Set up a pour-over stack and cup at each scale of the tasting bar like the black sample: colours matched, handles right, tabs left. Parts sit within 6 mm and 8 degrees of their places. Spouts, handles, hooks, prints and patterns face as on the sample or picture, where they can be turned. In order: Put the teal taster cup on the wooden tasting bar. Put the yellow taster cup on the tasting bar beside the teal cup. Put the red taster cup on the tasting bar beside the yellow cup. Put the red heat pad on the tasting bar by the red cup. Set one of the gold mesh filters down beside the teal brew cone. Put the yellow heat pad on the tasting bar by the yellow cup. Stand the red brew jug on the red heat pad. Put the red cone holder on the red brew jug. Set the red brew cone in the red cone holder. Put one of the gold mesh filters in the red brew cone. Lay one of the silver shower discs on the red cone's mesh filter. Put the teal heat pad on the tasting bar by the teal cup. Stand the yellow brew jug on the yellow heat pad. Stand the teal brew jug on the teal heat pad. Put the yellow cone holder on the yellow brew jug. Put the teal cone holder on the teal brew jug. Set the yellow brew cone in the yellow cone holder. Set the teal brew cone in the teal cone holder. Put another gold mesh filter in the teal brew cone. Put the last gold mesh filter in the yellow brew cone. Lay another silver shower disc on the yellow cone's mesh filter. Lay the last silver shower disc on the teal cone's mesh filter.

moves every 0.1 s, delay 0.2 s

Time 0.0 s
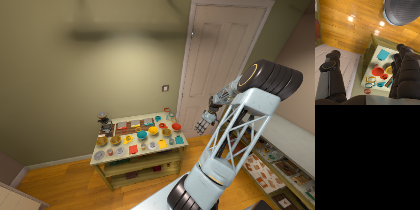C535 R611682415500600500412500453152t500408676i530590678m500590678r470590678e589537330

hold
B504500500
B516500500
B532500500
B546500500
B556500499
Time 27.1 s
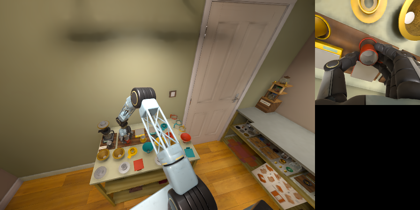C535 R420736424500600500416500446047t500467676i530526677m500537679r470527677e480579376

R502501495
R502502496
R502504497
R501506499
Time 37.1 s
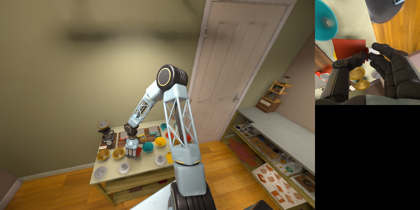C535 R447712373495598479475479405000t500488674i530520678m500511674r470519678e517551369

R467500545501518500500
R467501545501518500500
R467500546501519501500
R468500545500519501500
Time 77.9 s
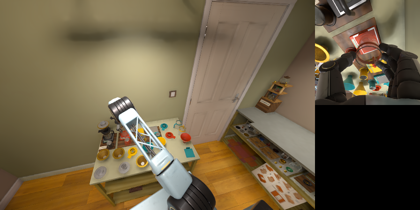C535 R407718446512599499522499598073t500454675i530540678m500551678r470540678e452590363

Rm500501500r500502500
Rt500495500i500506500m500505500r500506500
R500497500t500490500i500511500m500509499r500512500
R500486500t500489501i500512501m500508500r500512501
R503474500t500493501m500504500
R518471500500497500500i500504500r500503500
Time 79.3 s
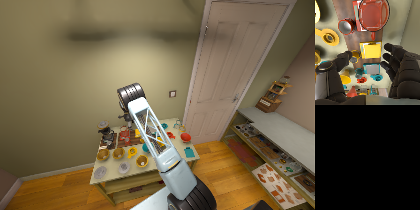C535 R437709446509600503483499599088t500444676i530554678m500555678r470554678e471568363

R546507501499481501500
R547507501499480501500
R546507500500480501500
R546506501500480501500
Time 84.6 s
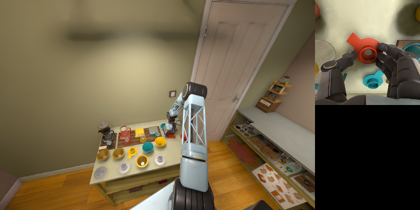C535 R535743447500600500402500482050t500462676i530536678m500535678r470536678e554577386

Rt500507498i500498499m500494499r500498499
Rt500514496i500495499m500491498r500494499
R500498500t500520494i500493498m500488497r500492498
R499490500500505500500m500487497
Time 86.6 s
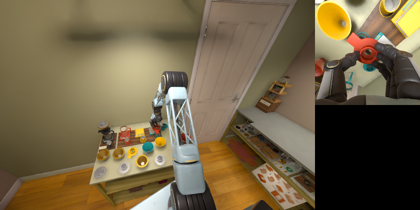C535 R494712447500600500428500570046t500467676i530528678m500536679r470527678e516556373

R459494500500520500500t500507498m500489498r500499500
R458494499500520500500t500509498i500498500m500488498
R459494500500520500500i500498499r500498499
R459494499500520500500
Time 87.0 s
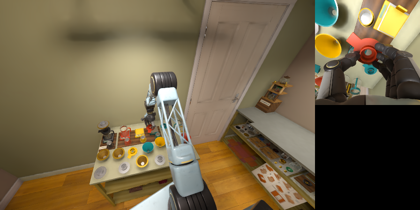C535 R478710447500600500451500587046t500467676i530528678m500536679r470527678e503557371

R458494500501520500500m500489498
R459494499501520500500t500508498
R458494499500520500500t500507499i500501501m500489498
R459494499500520500500m500490498r500501501
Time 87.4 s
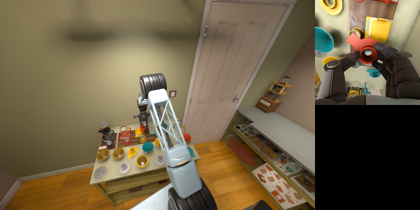C535 R461707447500600500478500598045t500468676i530526677m500536679r470525677e490559367

R459494500500519500500t500506499
R458494499500519501500
R459495499500520500500t500505499i500501500m500491498r500501500
R459495500500520500500t500504499
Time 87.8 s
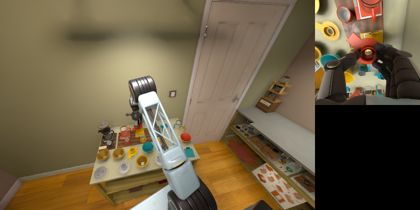C535 R444705446501600500506500600045t500467676i530527678m500536679r470526677e478562364

R459496500500520500500t500503499i500502500r500501500
R459497499500520500500m500492498r500501500
R459498499501520500500t500504499m500490498
R459501499501520500500t500507498i500499500m500489498r500499500
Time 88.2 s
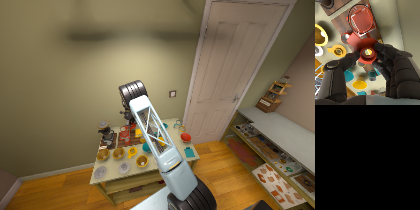C535 R427703446501600500534500594046t500466676i530528678m500536679r470527677e467568361

R462504499500518501500t500509498i500497500r500498500
R471509500500512501500t500510497i500497499m500489497
R480512500500506500500t500509498m500488498
R489509500t500508498m500490498
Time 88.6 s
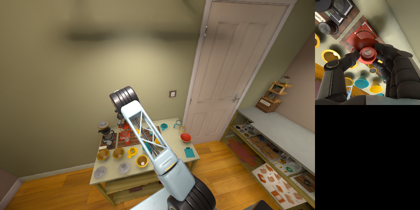C535 R411704446500600500558500582045t500467676i530527678m500536679r470526677e458576359

R496503500501501501500t500507499i500501500
Rt500506499m500490498r500501500
hold
Rt500505499i500501501
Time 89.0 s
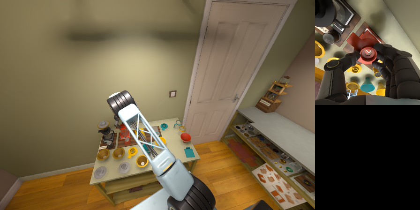C535 R407707446500600500561500579045t500467676i530526677m500536679r470526677e456578359

R500501500i500502501m500491498r500501500
R501501500502499500500
R501503500503499500500
R500504500
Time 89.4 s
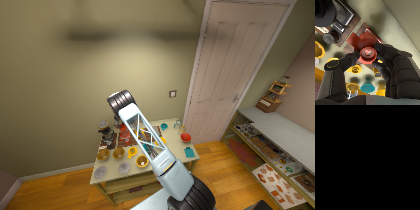C535 R407707446500600501561500580046t500467676i530527678m500536679r470527678e456578358

R500505500m500490498
R500506500
R500506500
R500506500
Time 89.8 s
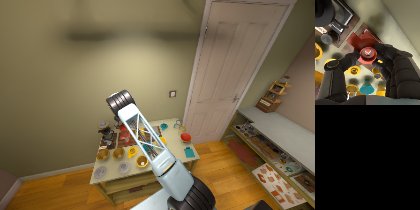C535 R407709446500600503560498580046t500467676i530528678m500536679r470527678e455578358

R500506500
R500506500
R500499500
hold
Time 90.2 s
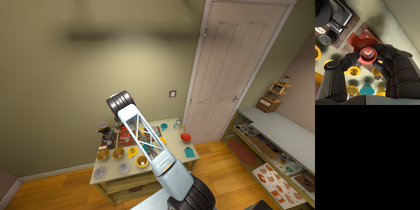C535 R407711446500600503560498580045t500467676i530528678m500536679r470527678e455579359

hold
hold
hold
hold
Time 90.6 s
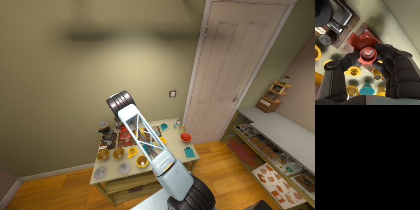C535 R407710446500600503560498580046t500467676i530528678m500536679r470527678e455579358

Rt500503499m500494499
Rt500501500m500499500
Rt500499500m500501500
Ri500501500r500501500
Rt500499500i500502500m500501500r500502500
R501497500t500498500i500503500r500503500
R503487499t500495500i500505500m500504500r500505500
R509477499t500492499i500510500m500507499r500510500
R527478497500501500500t500490499i500512500m500510499r500513500
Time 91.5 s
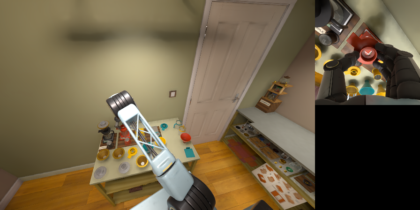C535 R407710446500600503560498580050t500465676i530530678m500538679r470529678e455579358

R545486495500502500500t500489499i500513500m500510499r500514500
R556495494499502500500t500489500i500512500m500511500r500513500
R558499493499502500500t500488500i500512500m500511500r500512500
R558503493499503499500t500488500i500512500m500511500r500512500
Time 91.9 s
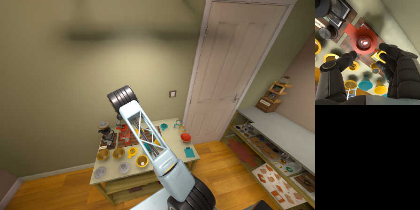C535 R420703445500600504561497579071t500454676i530543678m500549678r470543678e463566356

R557504493500503499500t500488500i500512500m500511500r500512500
R557504493500503499500t500488500i500512500m500512500r500512500
R557505493500503500500t500488500i500512500m500512500r500512500
R558506494499503500500t500487500i500512500m500512500r500511500
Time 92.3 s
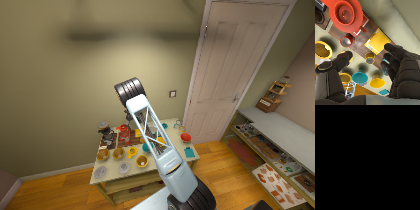C535 R443704442500600503564498577098t500441676i530558678m500562678r470558678e473558356

R558506494499503499500t500490500r500508500
R557506493499503499500i500505500m500503500r500505500
R556506493m500499500
R557506494500503500500
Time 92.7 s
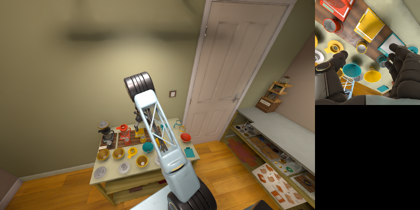C535 R466706439500600503567498574124t500428676i530571678m500575678r470570678e484553359

R558506494500503499500m500498500
R557506493500503499500m500498500
R557505493499503499500
R558506494499503500500
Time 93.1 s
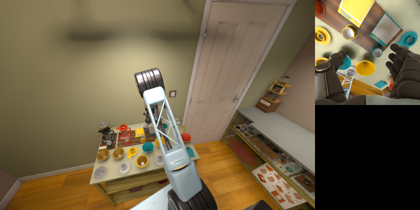C535 R490708436501600503570498572124t500426676i530572678m500574678r470572678e495550361

R558506494500503500500
R557506493500503500500
R556506492
R557506493500502499500
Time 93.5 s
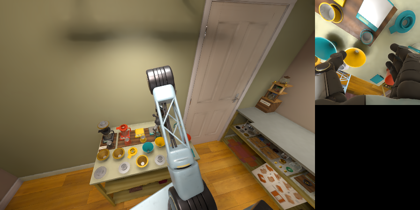C535 R513711434501600502573498569123t500426676i530572678m500573678r470572678e508548364

R557506494500503499500
R557506493500503499500
R557507494500503500500
R558508494499503500500
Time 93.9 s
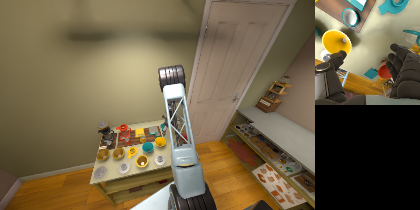C535 R536713431501600502575498566123t500426676i530572678m500573678r470572678e522548367

R557508493499503500500
R554509493500503499500
R551510494
R540511495500502499500
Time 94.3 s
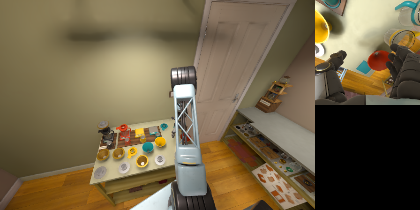C535 R559717428501600501578499563123t500426676i530572678m500573678r470572678e536551369

R528511497
R513507498500501500500
hold
hold
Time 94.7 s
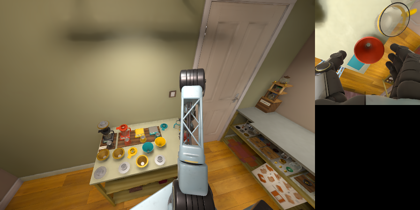C535 R574721427502600501579498561123t500426676i530572678m500573678r470572678e544554372

R499500500
hold
R500505499
R500513499
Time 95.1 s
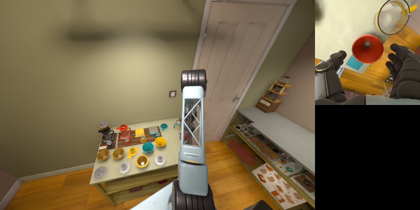C535 R574721427501600501579498561123t500426676i530572678m500573678r470572678e544554372

R500520498
R501522499
R501515500
R500507500
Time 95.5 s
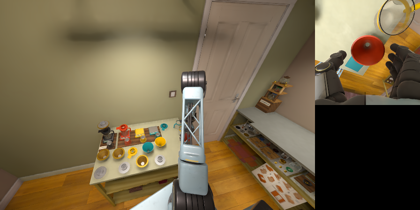C535 R574727426501600501579498561123t500426676i530572678m500573678r470572678e546558375

hold
hold
hold
Rt500508501m500493501
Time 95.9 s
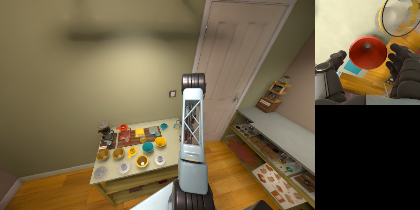C535 R575730426501600501579498561123t500426676i530572678m500573678r470572678e547559376

Rt500510501m500489502
Rm500489501
Rt500507500m500492500
Rt500506500m500492500
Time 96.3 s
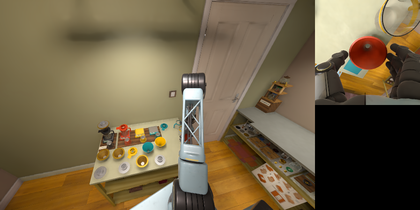C535 R574730426501600501579498561110t500433677i530572678m500566679r470572678e546559376

Rt500507500m500490500
Rt500509500m500488501
Rt500510500
Rt500511500
Rt500512501
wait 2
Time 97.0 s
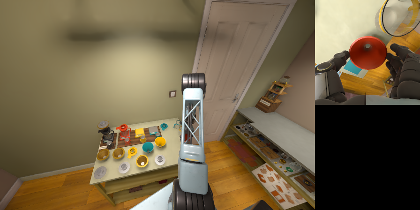C535 R574730426501600501579498561105t500436676i530572678m500564679r470572678e547559376

R499487500
R498472500500499500500
R495455501500498500500
R491448500500498500500
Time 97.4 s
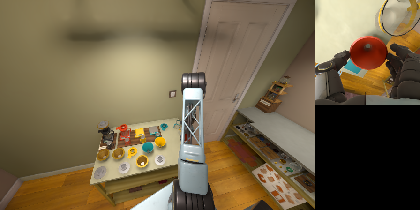C535 R574725426501600501579498561104t500437677i530572678m500565679r470572678e545556373

R484446502500498500500
R476450502499498500500
R466458504499498500500
R456468506499498500500
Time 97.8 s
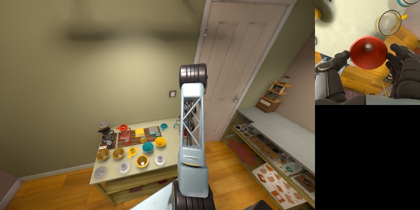C535 R568704427501600502577498564104t500437677i530572678m500565679r470572678e538543362

R449480507500497500500
R445489507
R444494506499498500500
R444495506499498500500
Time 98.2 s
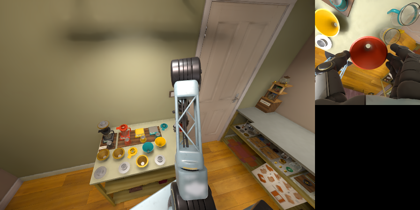C535 R549695429501600502575498566104t500437677i530572678m500565679r470572678e526538356

R444494507500497500500
R444494507
R444494507500498501500
R444495506500498501500
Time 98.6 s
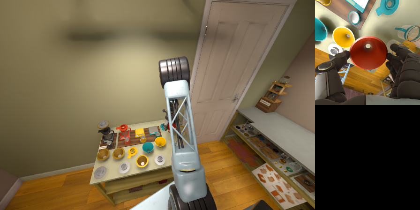C535 R526692432502600501573498568104t500437677i530572678m500565679r470572678e514537354

R444494507500497500500
R444494506500497500500
R444494506
R444494507500498501500
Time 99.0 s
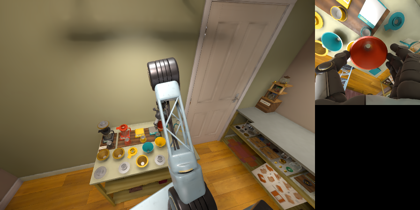C535 R503690435502600501570498571104t500437677i530572678m500565679r470572678e503539352

R444494507500497501500
R444494507
R444494506500498500500
R444494506500498500500
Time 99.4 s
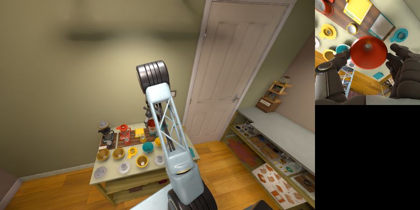C535 R481688437501600501568498573104t500437677i530572678m500565679r470572678e493542351

R444494506500497501500
R444494507500497501500
R445494507
R444495506501498500500
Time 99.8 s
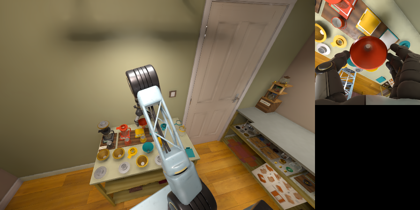C535 R458686440501600501566499575104t500437677i530572678m500565679r470572678e483546351

R444495506501498500500
R444495507500497500500
R445497507
R445499507500498501500
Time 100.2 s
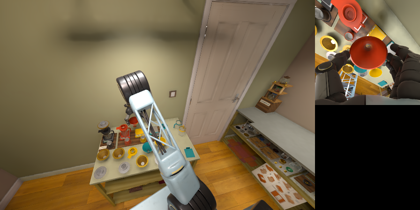C535 R435684443502600501564498577104t500437677i530572678m500565679r470572678e473553352

R447502506501498501500
R450505506501498501500
R463511504500498501500
R476513503
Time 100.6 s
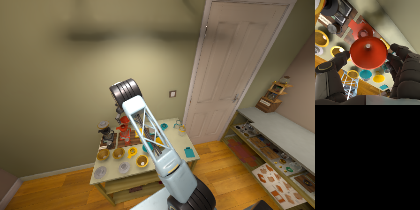C535 R413685445501600501562498579104t500437677i530572678m500565679r470572678e463564354

R490509501
hold
R500499500
hold
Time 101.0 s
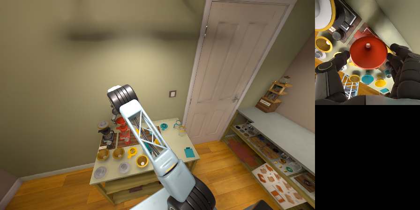C535 R407689446501600501561499579104t500437677i530572678m500565679r470572678e460569356

hold
R501500500
hold
R501502500
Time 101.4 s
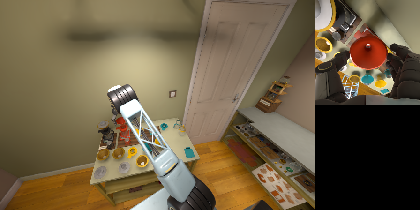C535 R407689446501600501561499579104t500437677i530572678m500565679r470572678e460569356

R501504500500500499500
R501506500
R500506500
R500505500
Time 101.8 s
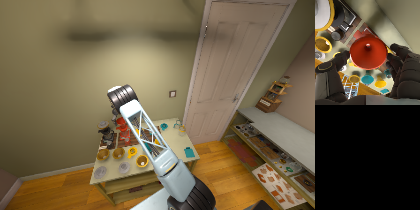C535 R407690446501600501561498579104t500437677i530572678m500565679r470572678e459570356

R500505500
R500506500
R500506500
R501506500
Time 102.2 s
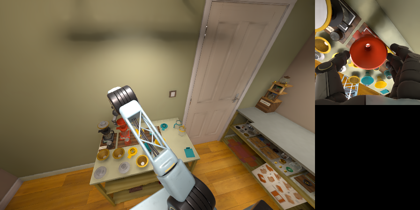C535 R407693446501600501561498579104t500437677i530572678m500565679r470572678e459571356

R501505499
R500505499
R500499500
hold
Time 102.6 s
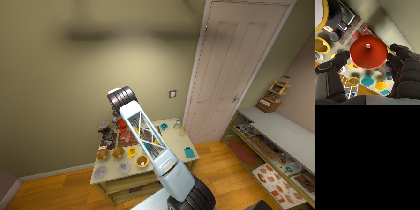C535 R407695446501600501561498579104t500437677i530572678m500565679r470572678e458572357

hold
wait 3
R500499499t500508501m500489501
Rt500503500m500496500
Rt500499500m500501500
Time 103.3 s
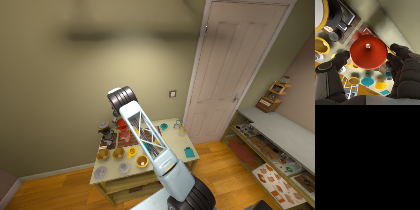C535 R407694446501600501561498579105t500437677i530572678m500566679r470572678e459572357

Ri500501500r500501500
Rt500499500i500502500r500502500
Rt500499500i500502500m500501500
Rt500498500i500502500r500502500
R500497500i500501500m500501500r500501500
R500486499i500499500r500499500
R498475496
